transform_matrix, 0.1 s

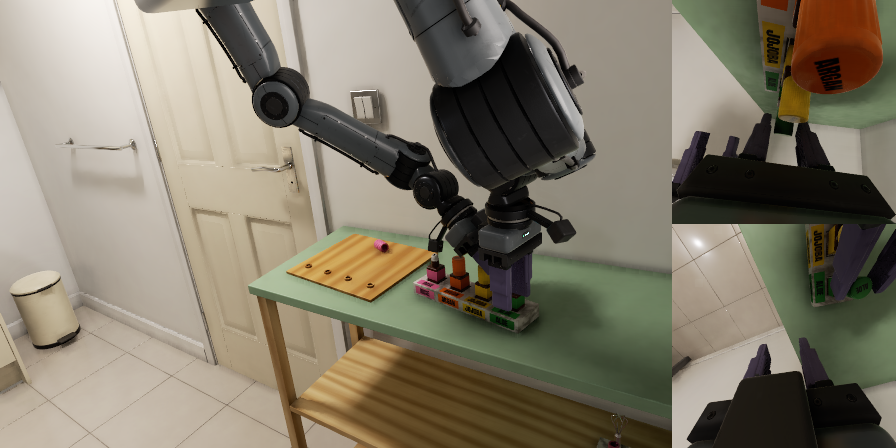R 296 -209 123, 0 -1 -100, 98 18 0, 42. L 386 -124 96, 13 -75 -65, 98 17 0, 36. Base. Camera -231 -683 538, 42 83 -36, 86 -50 -14
right matrix: -0.176 0.984 -0.001 0.296 0.984 0.176 -0.005 -0.209 -0.005 -0.002 -1.000 0.123; gripper: 0.042
left matrix: -0.115 0.985 0.129 0.386 0.641 0.173 -0.748 -0.124 -0.759 -0.003 -0.651 0.096; gripper: 0.036
base: 0.000 0.000 0.000

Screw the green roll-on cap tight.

right matrix: -0.249 0.968 0.000 0.308 0.968 0.249 -0.005 -0.198 -0.005 -0.002 -1.000 0.126
left matrix: -0.108 0.986 0.130 0.385 0.655 0.169 -0.737 -0.111 -0.748 0.005 -0.664 0.116
